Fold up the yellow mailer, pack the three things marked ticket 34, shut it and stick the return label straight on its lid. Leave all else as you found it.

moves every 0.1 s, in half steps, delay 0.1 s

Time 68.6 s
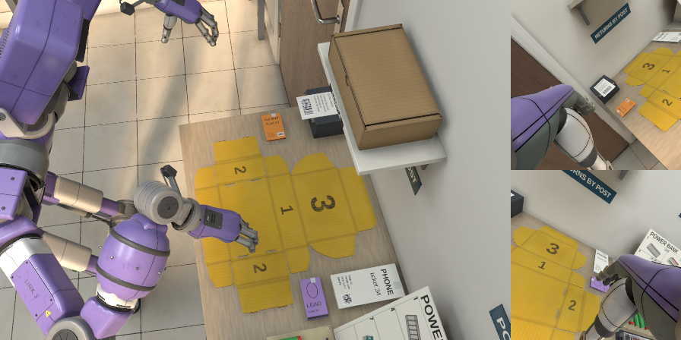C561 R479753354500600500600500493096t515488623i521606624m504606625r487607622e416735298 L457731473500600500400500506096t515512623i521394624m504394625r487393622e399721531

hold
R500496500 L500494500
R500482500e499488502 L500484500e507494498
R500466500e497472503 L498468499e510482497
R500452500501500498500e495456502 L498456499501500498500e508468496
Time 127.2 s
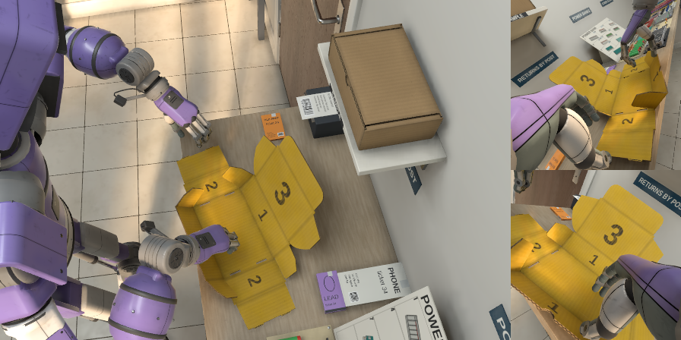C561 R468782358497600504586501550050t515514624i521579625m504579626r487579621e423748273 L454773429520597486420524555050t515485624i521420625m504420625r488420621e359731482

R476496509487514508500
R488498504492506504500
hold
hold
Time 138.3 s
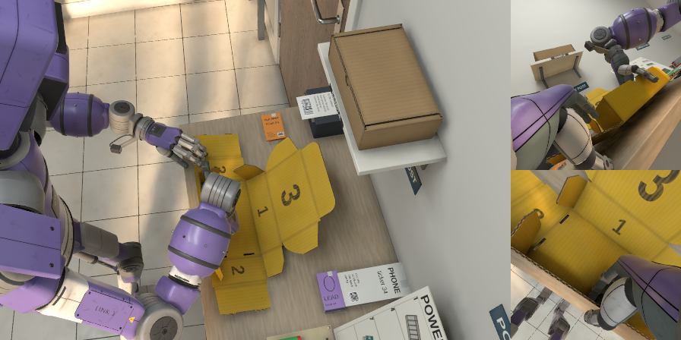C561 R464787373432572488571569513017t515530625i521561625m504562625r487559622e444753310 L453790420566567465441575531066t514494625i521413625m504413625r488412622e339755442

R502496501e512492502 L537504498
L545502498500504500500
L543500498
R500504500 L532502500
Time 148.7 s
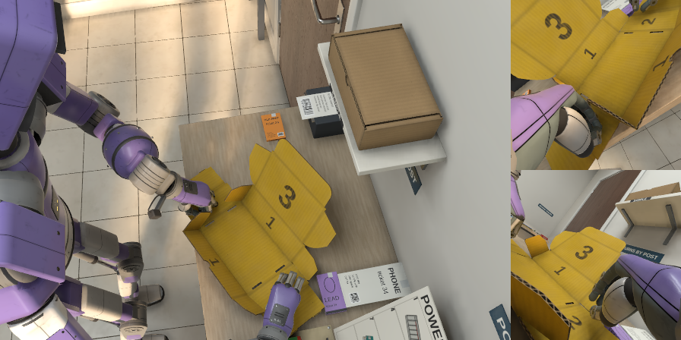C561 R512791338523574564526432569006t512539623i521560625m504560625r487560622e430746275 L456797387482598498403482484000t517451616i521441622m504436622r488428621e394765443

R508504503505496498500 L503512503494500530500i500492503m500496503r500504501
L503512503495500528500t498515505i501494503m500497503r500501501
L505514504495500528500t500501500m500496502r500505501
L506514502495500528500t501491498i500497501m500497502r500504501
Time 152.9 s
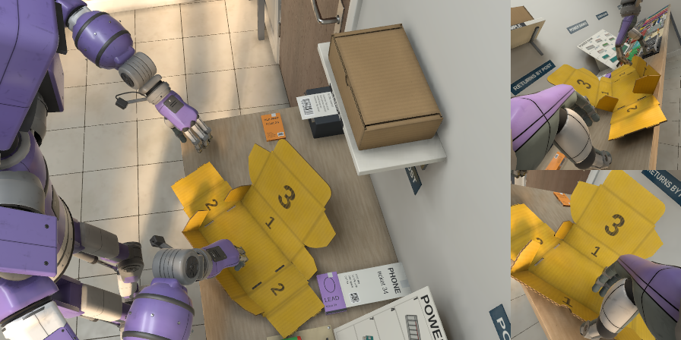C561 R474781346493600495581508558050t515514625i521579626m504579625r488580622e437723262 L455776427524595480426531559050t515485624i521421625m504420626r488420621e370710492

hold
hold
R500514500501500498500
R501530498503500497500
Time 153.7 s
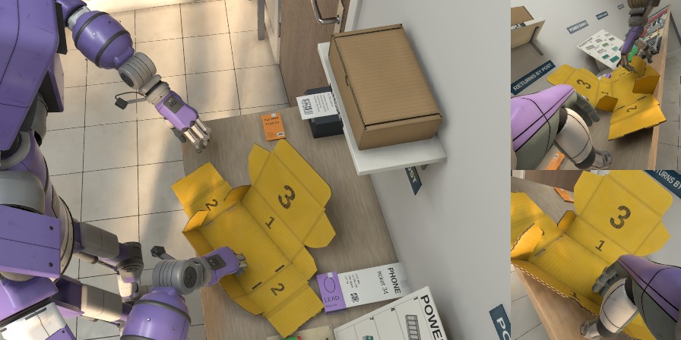C561 R474793346498600499581502559049t515515625i521579626m504579625r488579622e433727261 L454776427524595480426531559050t515485624i521421625m504420626r488420621e370709492

R503536503497500501500t500505499m500499500
R507522504494500506500t501513498i500493499m500497500r500496500
R505516504489500513500t502525494i500488498m500493499r500497500
R504516501487500521500t502526493i500487498m500492499r500495500e536500525
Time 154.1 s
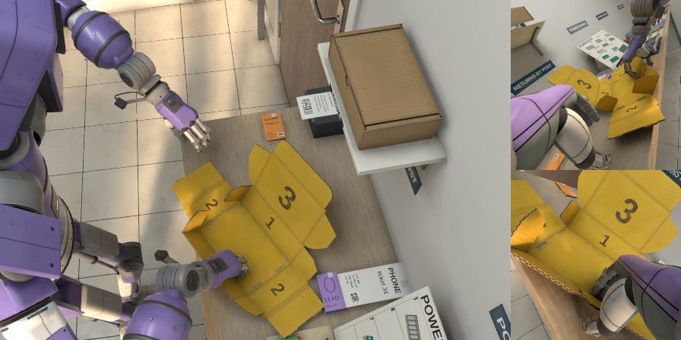C561 R475797347498600498581503559035t515524623i520572624m504575624r488576622e433730263 L454776427524595480426531559050t515485624i521421625m504420626r488420621e370709492

R504514501483500524500t503529489i500482496m500490498r500494500
R502514501481500525500t502519492i500484496
R500512500481500525500t501508497i500492498m500497500
R502512501483500524500t501510497i500490498m500495500r500494500
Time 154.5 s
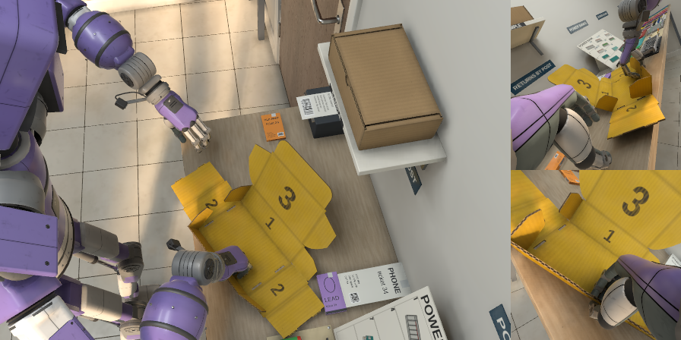C561 R476797348485598489580519558004t517544618i521562623m504565622r488570621e440730268 L454776427524595480426531559050t515485624i521421625m504420626r488420621e370710492

R502512501483500524500r500493501
R502514501483500524500t501514494i500490498m500496500
R500514500483500524500t501515493r499499501
R500514500486500523500t501515493i499493498m500500501r499502501
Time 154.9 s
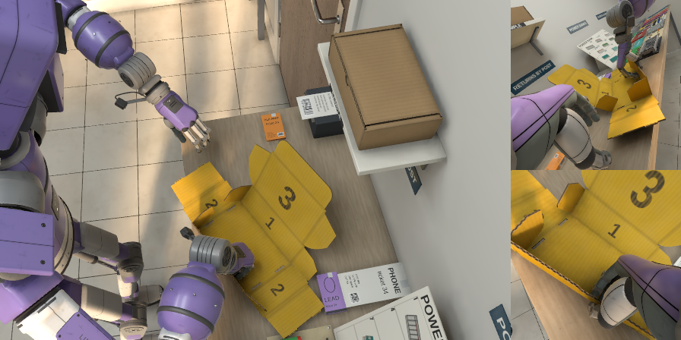C561 R478797349472594479576535555002t517543620i521559623m504560622r488563621e446731275 L454776427524595480426531559050t515485624i521421625m504420626r488420621e370709492

R498514499487500519500t501514494i499495499m500501501r499503501
R498512499490500518500t501510496i500494499m500501501r500500501
R498506499490500516500t501512496i500492498m500498501r500497500
R498498499491500514500t501510497i500493499m500499501
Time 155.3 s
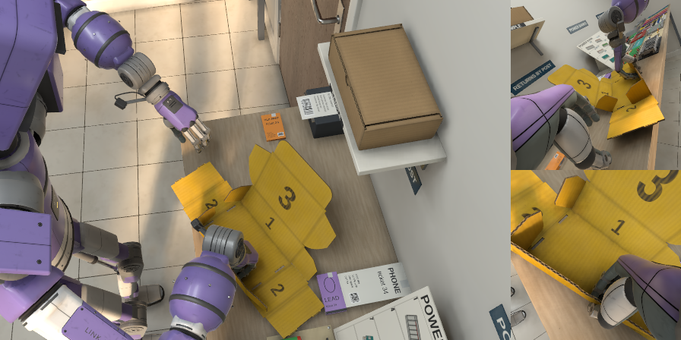C561 R478797349463589473572546552002t517542621i521558623m504559622r487562622e450731280 L454776427524595480426531559050t515485624i521421625m504420626r488420621e370709492

R499490502491500514500t500508498i500495499m500501502
R498482506492502512500t500503499i500497499
R490486518494510511500t499500500i500499499m500502501r500499500
R480494527496516507500t499497501i500501500m500503501
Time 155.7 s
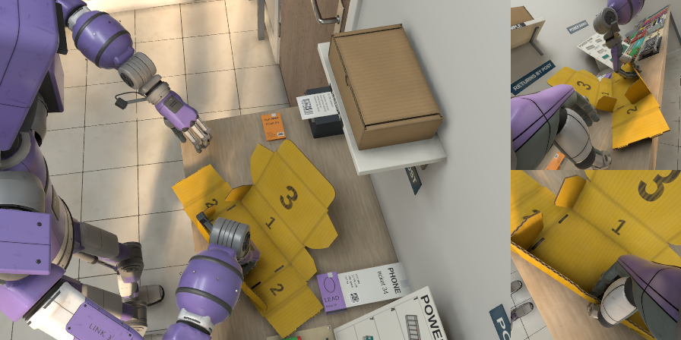C561 R478794350458585469570552549003t517541622i521559624m504559623r487559621e453730283 L454776427524595480426531559050t515485624i521421625m504420626r488420621e370709492

R474500533499520504500t499496501
R474500533499522502500t500496501i500502500m500503501 Lt500503500i500497500m500498500r500497500
R474500533499522502500t500497501i500501501m500503501 L496504499497500497500t500508500i500492500m500493500r500492500
R475500536499520502500t500501500 L493508502492500491500
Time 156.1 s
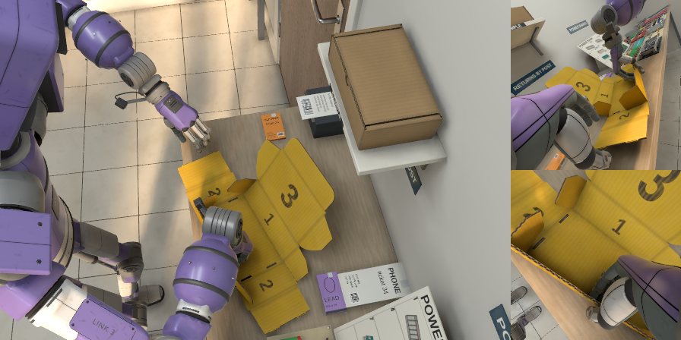C561 R473794357452584476575554538011t516536623i521561624m504561624r487559622e454733287 L454775427524595480426531559053t515487624i521419625m504419626r488419622e370709492

R475502536499520502500t501506499i500498500m500501501 L486514504487500483500r500495500
R477500537499520502500t501507498m500499500 L480520504482500477500
R478500535499520502500t501505499i500497499m500498500e504510525 L474526502477498473500
R478500535499520502500t500501500i500498500e504510525 L475530500476496471500
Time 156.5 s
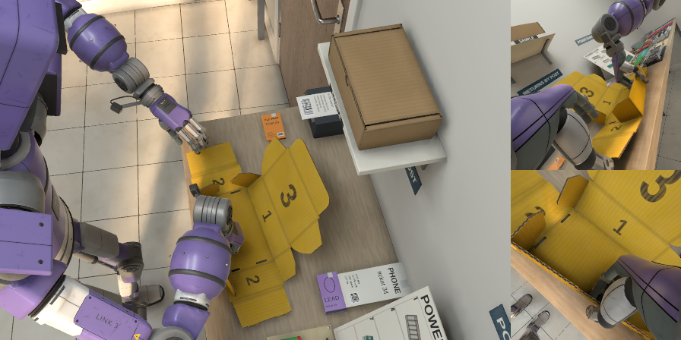C561 R468794364449584483580554527009t516538623i521561625m504562624r487559622e454736292 L452778427536589471431547555065t515493624i521413625m504413626r488412622e368708492

R478502535499520502500t500499501i500499500m500500501r500501500e502512526 L480530497476494471500e467554480
R478504535499518502500t500498501m500501501r500499500 L484532490478494471500
R481512523501514498500i499500500 L489524490486494480500
R485520514502508494500t499499500m500501500 L494516492491496489500
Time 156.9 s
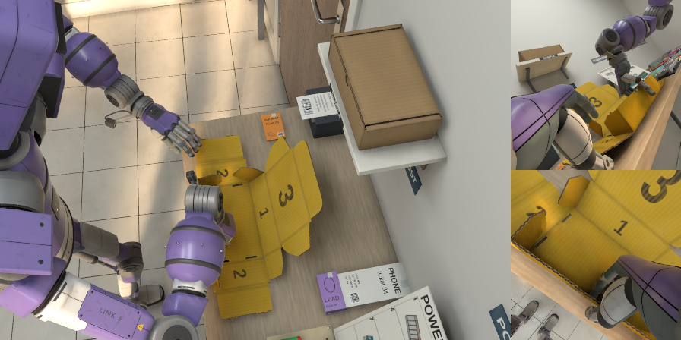C561 R463794372447584490583554516012t516535624i521561625m504562625r487559622e454738297 L448784425554574460441568544065t515493624i521413625m504413626r488412622e362717488

R490524505501504490500t499499500 L497508497496498494500
R491522501501500492500i501500500
R492520499
Rt500501500r500499500
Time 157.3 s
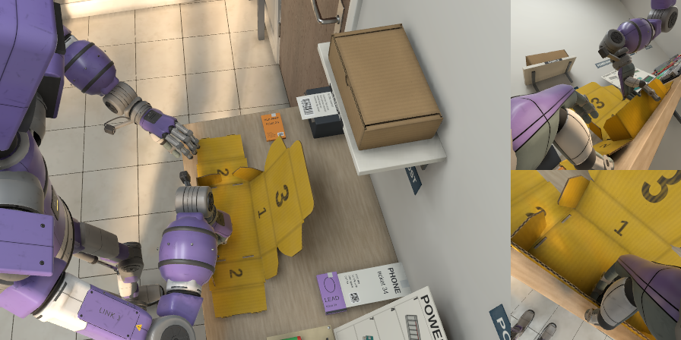C561 R462797373453588492587547514012t515532624i520559624m504559624r487558622e453741298 L448785425558570459443571541065t515493624i521413625m504413626r488412622e360722486

Rt500501500
R490516499
hold
L502500501
R492512499501500504500 L505502498500498500500
R492506497501504504500 L508506494498494499500
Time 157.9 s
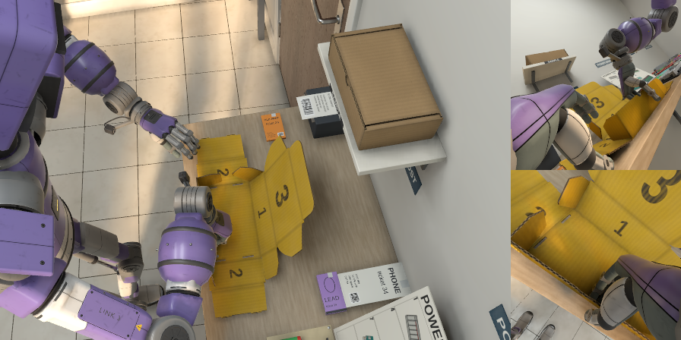C561 R463797373454588492587547514012t515532624i521558624m504558623r487557622e452741298 L448785425558571459443571541065t515493624i521413625m504413626r488412622e360722486

R496498499499504508500t500501500 L515512488497490497500
R500490500497502514500 L522520484498486495500
R508480501497500520500 L525522481498484495500
R514470503495496526500 L520518484498486495500
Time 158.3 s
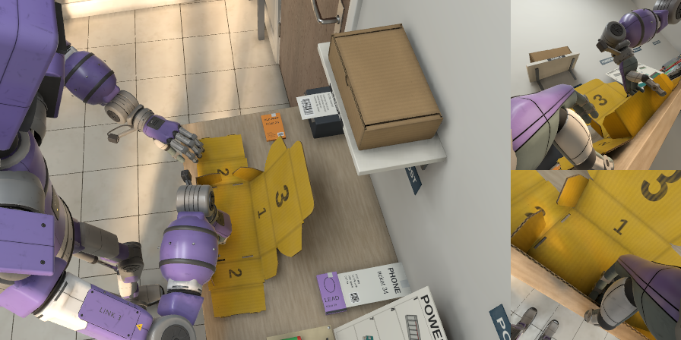C561 R462795373449586493585551512016t515531625i521561625m504562625r487559622e453741298 L451788422562568462441573535065t515493624i521413625m504413626r488412622e357729482

R516468503496494530500 L512512489
R515470505496496530500
R512476502495498526500 L506502500
R509482503498498518500 L515502499
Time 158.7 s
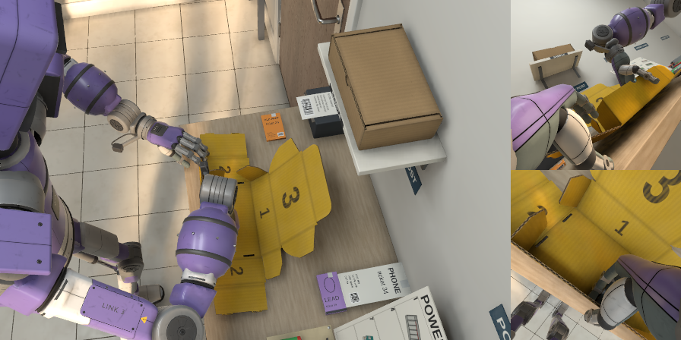C561 R464789373434574489573567512016t515531625i521562625m504562625r487558622e456738302 L454790421565567465441574532065t515493624i521413625m504413626r488412622e356736477

R504492499499500510500 L530502498500502500500
R502498501 L543500498
R500500500499500502500 L545500498500504500500
L539502498
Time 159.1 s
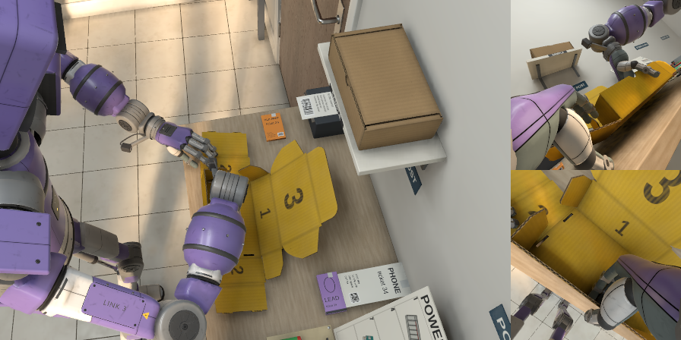C561 R465787373429570488569572512016t515531625i521562625m504563625r487558622e458736304 L461790420565567464442574533065t515493624i521413625m504413626r488412622e360738477

R498504499501500498500 L526502498
R496508499502500494500
R492518497503500486500 L504498501
R488526498503500478500 L500500500
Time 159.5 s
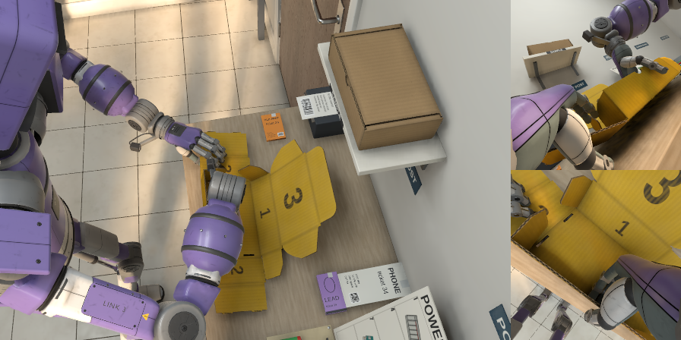C561 R465787373432572488571569512016t515531625i521562625m504563625r487558622e458737304 L465790420564567463442574533065t515493624i521413625m504413626r488412622e365740477

R482534496504500470500t500501500
R480534495505500466500t499500500
R480532497506500464500t500499500i500501500m500501500r500501500e479514474
R480530497505500466500t500498500i500502500m500502500r500502500e480512478
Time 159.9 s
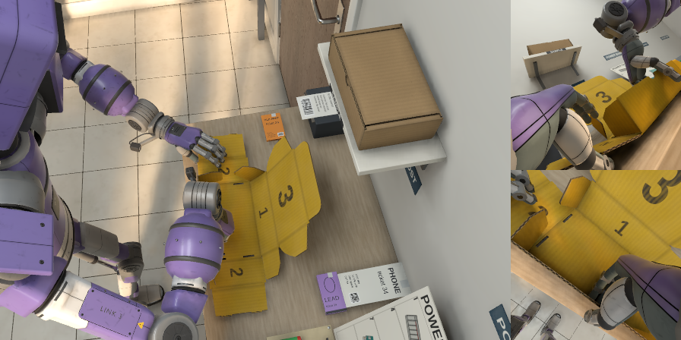C561 R462794373449586491584551515017t515530625i521562625m504563625r487558622e454740299 L465790420564567463442574533065t515493624i521413625m504413626r488412622e365740477

R484524499505500472500t500498500i500503500m500503500r500503500e482512483 L500496500500502500500
R486518497504500482500t500498499i500504500m500504500r500503500 L501492498500506500500
R488518498501500492500t500498500i500506501m500506501r500503500 L501484492500514500500
Ri501507502m500507502 L502474488498522499500
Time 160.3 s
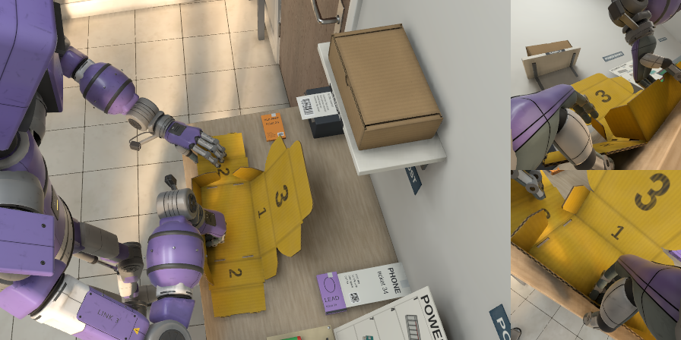C561 R461797373467594495593533516021t515527625i521562624m504563624r487561622e451741295 L465789419563567461443574535065t515493624i521413625m504413626r488412622e365739478

Rt500499500i501508502m500508502 L503468484500526500500t500502500i500498500m500498500r500498500
Ri501509503 L505468480500524500500
Ri501510503m500509503 L504470476500522500500t500505500i500496500m500496500r500496500
Rt500501499i501511503m500509503 L504476476500520500500
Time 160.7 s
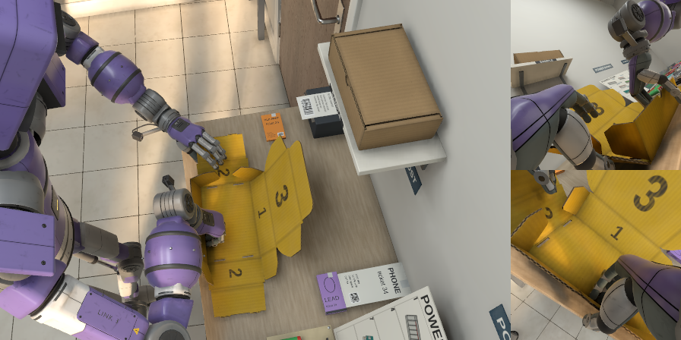C561 R461797373468595495593532516024t516524625i521562623m504564623r487563622e450742295 L465783415556567451450575544070t515496624i521411625m504411626r488411622e373732483

Rt500502499i501512503m500509503 L507478475500516500500t500505500i500495500m500495500r500496500
Rm500510504 L508478471499514502500r500497500
Rt499503499i500507502m500505502r500502499 L506480470499510502500t501504500i500495500m500495500r500495500
Rt500509498i500501501m500502501r500500499 L507484468
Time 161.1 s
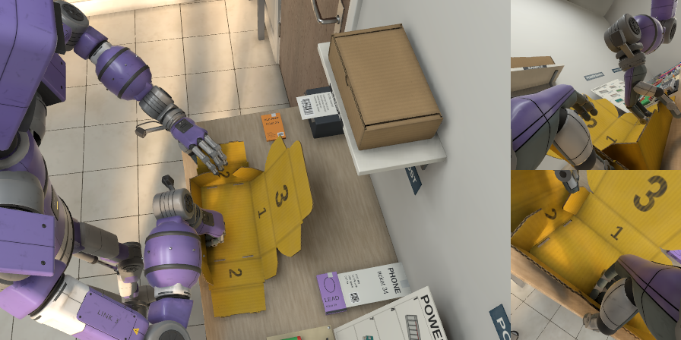C561 R461797373468595495593532516024t516526624i521563624m504565624r487563622e450742295 L466779410550567445455574549082t514503624i521406625m504406626r488406622e379729485

Rt501515497i500497500m500499501 L507488468t501503500i500496500m500496499r500495500
Rt501518495i500495499m500498500 L509490467t502501500r500497500
Rt501512497i500497500 L508494469t502500501i500498500m500497500
Rt500503500m500500501r500498500 L508498471t503498501r500499500
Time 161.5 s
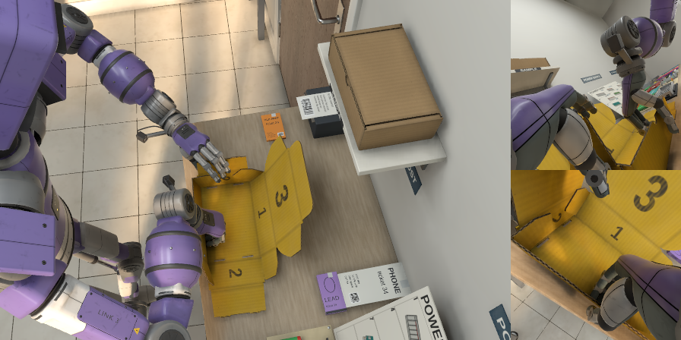C561 R461797373469595495593532516007t516539621i521560623m504562623r487563621e450742295 L467777403549567445455574550093t514510623i521402625m504402625r487401622e381731484

Rt499496502i500500501m500502501 L504498476t503495502
Rt499494502i500502501 Lt505492503
Rt500495502i500503502m500503502 L503502492t505490503
Rt500496501 Lt506488503
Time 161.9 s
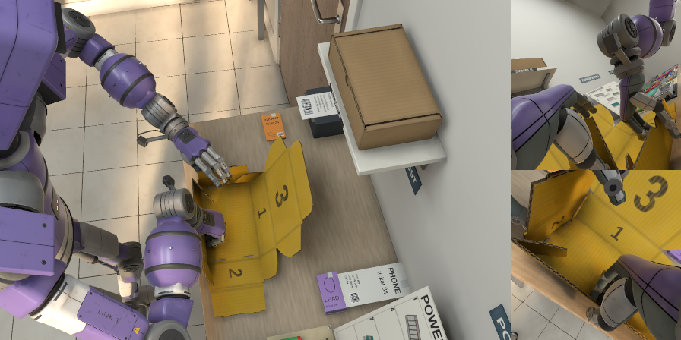C561 R461797373469595495593532516012t515534623i521560623m504562623r487561621e450742295 L468776400549568445455574551096t512514622i521401625m504400625r487400622e382733483

Ri500504502 Lt506487503
Rt500499500m500504502 Lt506486503
Ri501505502 Lt506485503
Lt506484503
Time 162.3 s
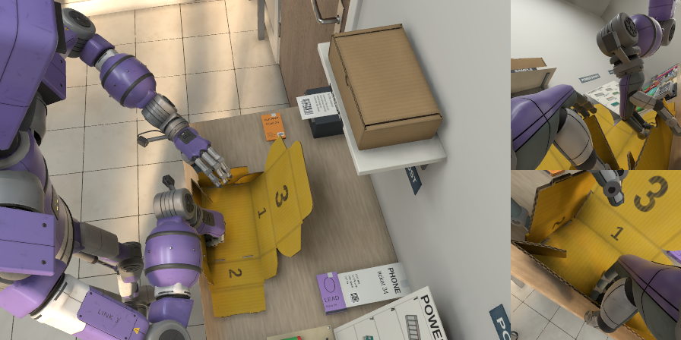C561 R461797373469595495593532516017t515530624i520560623m504562623r487561621e450742295 L468776400549568445455573551096t514511623i521401625m504400625r487400622e383733483

Rt500500501 L502500494496500499500t506484503
Lt506483503
Lt506483503
Rt500502499i500505502 Lt506483503
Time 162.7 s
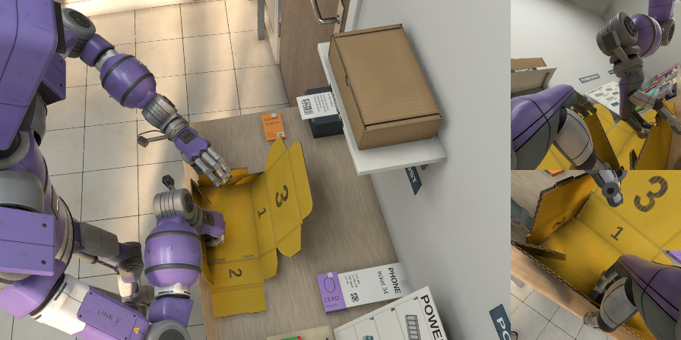C561 R461797373469595495593532516020t515527625i521561624m504562623r487561621e450742295 L468777401549568445455574551094t514509623i521401625m504400625r487400622e383733483

Rt500502499 Lt506482503
L501500503496502499500
L502504518496504499500t507482503
L503512541t506483503
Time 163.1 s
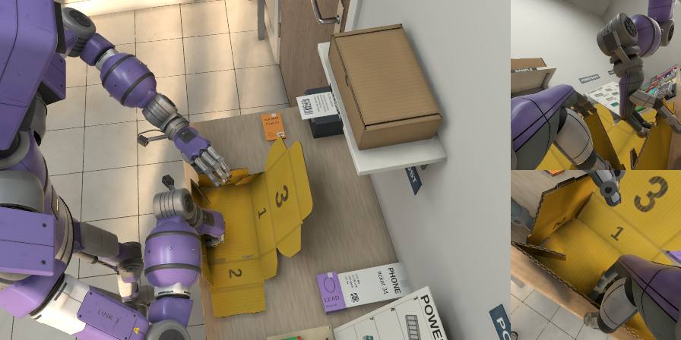C561 R461797373469595495593532516020t515527624i520561624m504563623r487561621e450742295 L468777401549567445456574551089t516504624i521401625m504400625r487400622e383733483

L501524564
L499536570498488499500t501494501
L496544560500472500500t498503500i500502500m500501500r500501500
L468536538501470503500t496511498i500507500m500506500r500506500
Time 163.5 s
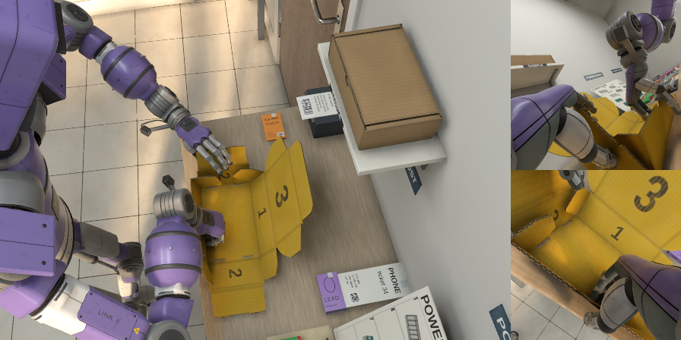C561 R461797373468595495593532516019t515527624i520560623m504562623r487561621e450742295 L468782413551567446454575548075t520491627i521401625m504400625r487400622e382730485

Rt500501500 L433516517502480507500t495512498i500513500m500512500r500512500
R491514497499502502500i500502501m500502501 L442494501505490516500t497510498i500512500m500512500r500512500
R489514496498504499500t500499500i500501500m500501500 L480484495507496528500i500512500m500512500r500512500
R487516495499506496500r500501500 L511478493510498537500i500505500m500506500r500505500
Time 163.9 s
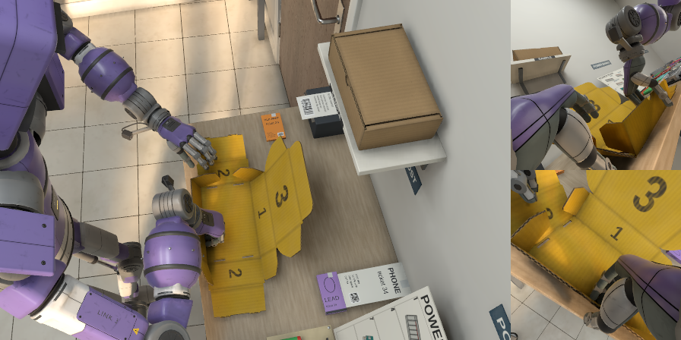C561 R461797373470595496594531515020t515527624i520561624m504563623r487561621e450742295 L458784417552572454442569543075t516504625i521415625m504412625r487413622e369729485

R486514497498506493500i500500501m500500501 L520476492509500541500t499501500i500505500m500505500r500505500
R484512497499506491500i500502501m500502501 L518476491509498541500t499498500i500501500m500501500r500503500
R482512496499504491500t500499500r500501500 L519476494510498539500t500485501i499507499m500503499r500503500
R484512497500502494500t500493500i500511501m500510501r500509500 L517478493510498539500t500498500i500501500m500503500e549474510
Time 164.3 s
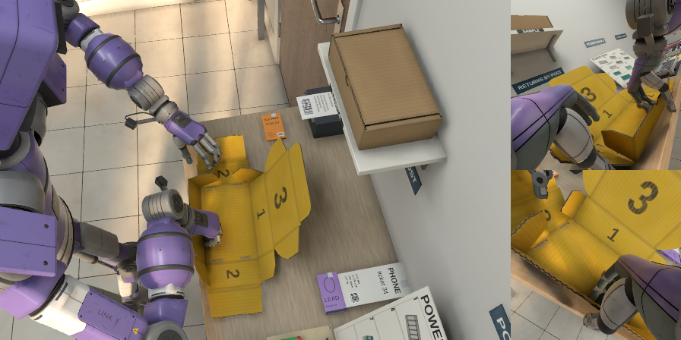C561 R459797373477597498597523512021t515525624i520560623m504562623r487562621e449744295 L461780415530587460425547546069t515504625i521420625m504418625r488419622e375722489

R487512495499502496500t500497500i500511502m500509502r500508500 L519478494510498539500t500496499m500502500e547486504
R487512495499500496500t500494500i501515502m500513502r500510500 L517478489510498539500t500495499
R489512496499500496500t500498500i501513503m500511503r500503500 L517476489512496538500t500491499
R489514496499500496500t500494500i501520502m500516502r500507500 L505484485516492533500t500489500
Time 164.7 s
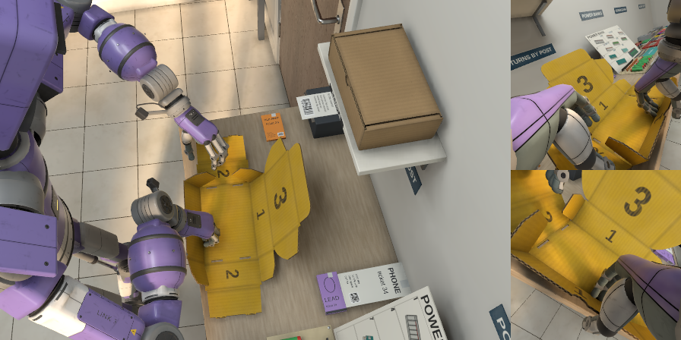C561 R457797373483599499598517511034t515520624i520567623m504569623r487572621e447745295 L464776414505594467415521547059t515494625i521421625m504421625r488420622e385718490

R491514497497500497500t500501500i501517503m500514503r500502500 L491490482525484521500t501485499i499508499m500505499
R492514497497500497500t500496500i501523501m500518502r500506500 L481496481528478510500t500499500i500499500m501500500
R494516498499500496500t501500500i501519501m499514502r500501500 L477500480529476501500t499500500i500498500m500499500
R495516496499500496500t500494500i502525499m499517501r500506500 L482502483522480499500t499503500
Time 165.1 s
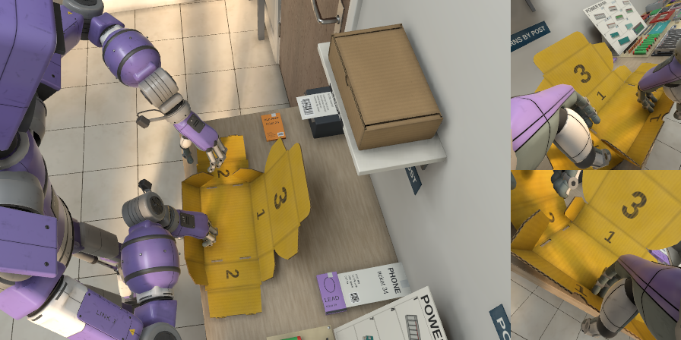C561 R455797373489599499599511511046t515517624i521575625m504579624r487577621e446746295 L461774411495598482408503538046t515484624i521424625m504422625r488420622e392723487

R497516497497500497500t500491500i502528498m499520501r500509500 L489500490515486499500
R499516496i502527498 L495500496509492499500
Rm500514501
R503516497499502504500i500498500
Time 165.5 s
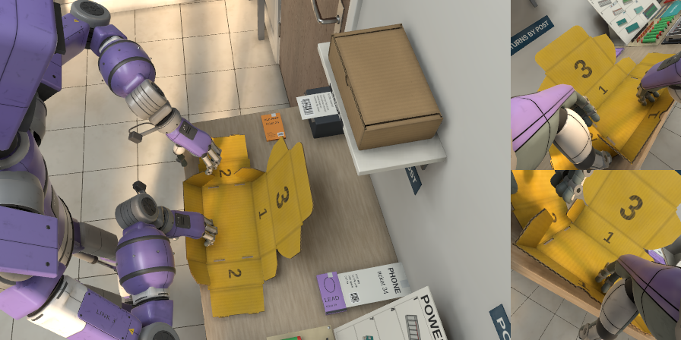C561 R454797372493600500599507512073t515509625i522604623m504589624r487586621e445747295 L459774409498600491405501530050t515486624i521421625m504421625r488420622e395728484

Ri499484503
Ri499483502m500512502
Ri499488501
Ri499488501m500511502
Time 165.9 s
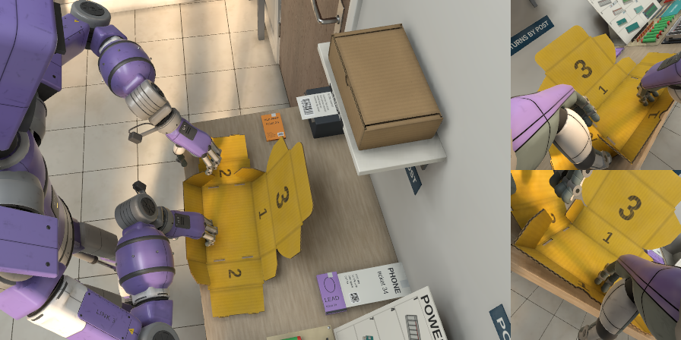C561 R455797373494600500599506511070t515507624i522595625m504589624r487586621e445748295 L459774409498600492405501530050t515486624i521421625m504421625r488420622e395728484

Ri499489501
Ri499490501m500510503 L502502501
Ri499490500m500509503
Rm500508503
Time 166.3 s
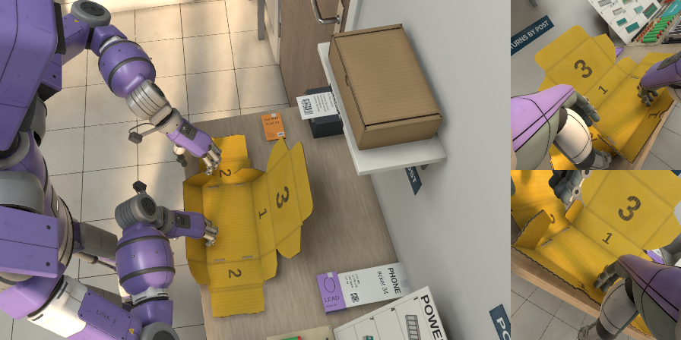C561 R455797373495600500599505511066t515507624i521586626m504589625r487586621e445748295 L459774409498600491405501530050t515486624i521421625m504421625r488420622e395728484

Ri500497500
Ri501503500m500507502
R499514496i501505500m500506502
R501504496
R505488498m500505502
